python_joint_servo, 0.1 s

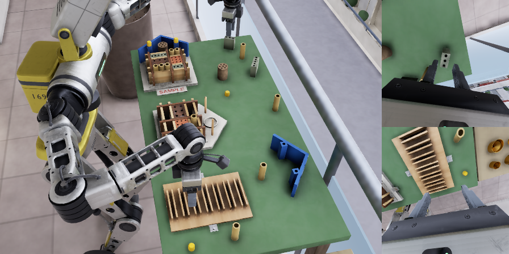R joints 110 67 -100 105 -80 96 26, 413 -330 171, 0 0 -100, 20 -98 0, 76. L joints 103 58 -117 51 -75 82 -26, 501 532 91, 1 0 -100, 28 96 0, 36. Torso joints 391. Base. Camera 487 -951 1112, -7 67 -74, 100 9 -2
right.servo_j([1.919, 1.178, -1.747, 1.840, -1.403, 1.679, 0.457])
right.gripper.move(0.076)
left.servo_j([1.792, 1.010, -2.036, 0.885, -1.301, 1.429, -0.453])
left.gripper.move(0.036)
torso.move(0.391)
base.move(0.000, 0.000, 0.000)

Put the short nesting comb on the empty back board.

left.servo_j([1.750, 1.008, -2.033, 0.884, -1.296, 1.390, -0.443])
